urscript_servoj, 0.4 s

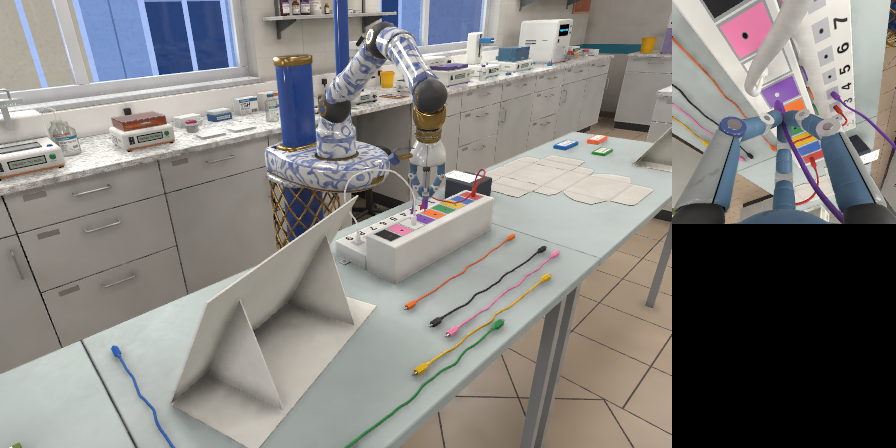R joints 4 45 -23 73 22 74 -156, 570 -141 182, -10 14 -99, -57 80 17, 3, tips 0 -11 146, 8 4 146, -7 4 147. Torso joints 583. Base. Camera 1217 -991 593, -69 58 -42, 66 75 -4
servoj([0.0762, 0.7926, -0.4093, 1.2816, 0.3923, 1.2863, -2.7309])
rq_move(250)
set_thumb([0.000, -0.011, 0.146])
set_index([0.008, 0.004, 0.146])
set_middle([-0.007, 0.004, 0.147])
set_torso([0.583])
set_base([0.000, 0.000, 0.0000])

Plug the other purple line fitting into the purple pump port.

servoj([0.0969, 0.8418, -0.3939, 1.2529, 0.3980, 1.2977, -2.7345])
rq_move(255)
set_thumb([0.000, -0.008, 0.144])
set_index([0.006, 0.002, 0.145])
set_middle([-0.005, 0.002, 0.146])
set_base([0.000, 0.000, 0.0002])
